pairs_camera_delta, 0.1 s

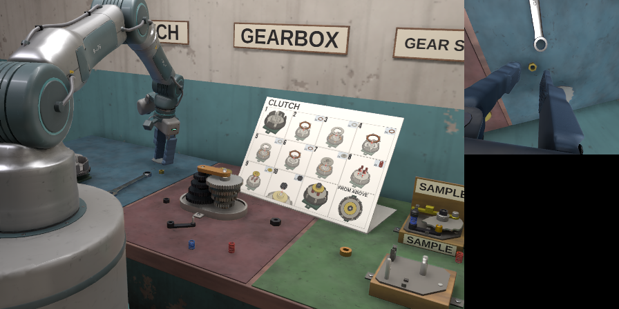R -235 4 1474, -17 87 46, -61 -46 64, 37. Base. Camera 497, 2 -96 -29

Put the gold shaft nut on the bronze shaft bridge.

position x=+0 y=+15 z=+5 rotation rx=+0.6 ry=+0.0 rz=-0.1 | base forward=+0 left=+0 turn_left=+0.0
